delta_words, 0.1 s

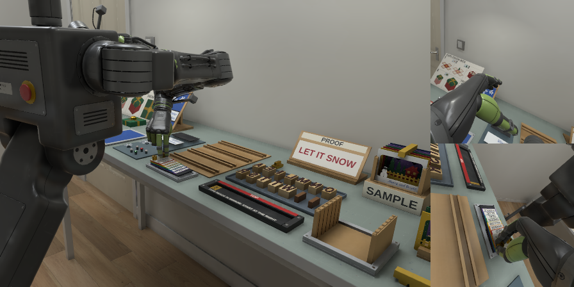R -157 365 1063, 1 100 -1, -5 -1 -100, 6, tips 15 37 124, 24 54 125, 7 62 126, -10 43 56, -22 41 51. L -261 55 1263, 86 51 8, -6 26 -96, 96, tips 15 12 123, 21 -106 124, 4 -106 125, -13 -107 122, -28 -104 102. Base. Camera 1229, 1 30 96, 100 -4 0

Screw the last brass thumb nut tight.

R left 2 down 2 near 1 ccw 10 tipleft 1 open 5t500496500i500503499m500503499r500500500l501500500 L right 0 B500500500
